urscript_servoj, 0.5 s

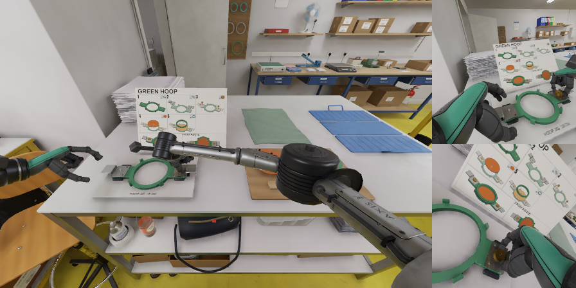R joints 74 -4 -89 71 37 -82 85, 508 139 45, 0 0 -100, 99 -10 0, 6, tips 6 32 124, 23 62 125, 6 45 69, -10 41 62, -21 40 56. L joints 70 101 -91 102 157 -28 -42, 437 411 123, 22 -57 -79, -97 0 -26, 66, tips 15 -6 124, 24 -87 125, 6 -87 126, -10 -41 66, -21 -39 60. Torso joints 424. Base. Head 0 38. Camera 89 -1 496, 78 0 -62, 0 -100 0
servoj([1.2895, -0.0645, -1.5535, 1.2351, 0.6480, -1.4238, 1.4749]) # right
rq_move(239) # right
set_thumb([0.006, 0.032, 0.124]) # right
set_index([0.023, 0.062, 0.125]) # right
set_middle([0.006, 0.045, 0.069]) # right
set_ring([-0.010, 0.041, 0.062]) # right
set_little([-0.021, 0.040, 0.056]) # right
servoj([1.2279, 1.7559, -1.5840, 1.7819, 2.7465, -0.4852, -0.7267]) # left
rq_move(80) # left
set_thumb([0.015, -0.006, 0.124]) # left
set_index([0.024, -0.087, 0.125]) # left
set_middle([0.006, -0.087, 0.126]) # left
set_ring([-0.010, -0.041, 0.066]) # left
set_little([-0.021, -0.039, 0.060]) # left
set_torso([0.424])
set_base([0.000, 0.000, 0.0000])
set_head([-0.0012, 0.6638])

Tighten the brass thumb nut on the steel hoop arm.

servoj([1.2892, -0.0732, -1.5534, 1.2290, 0.6499, -1.4231, 1.4743]) # right
rq_move(225) # right
set_thumb([0.017, 0.026, 0.124]) # right
set_index([0.015, 0.068, 0.125]) # right
set_little([-0.021, 0.041, 0.055]) # right
servoj([1.2295, 1.7549, -1.5871, 1.7769, 2.7524, -0.4887, -0.7328]) # left
set_index([0.024, -0.088, 0.125]) # left
set_ring([-0.010, -0.041, 0.065]) # left
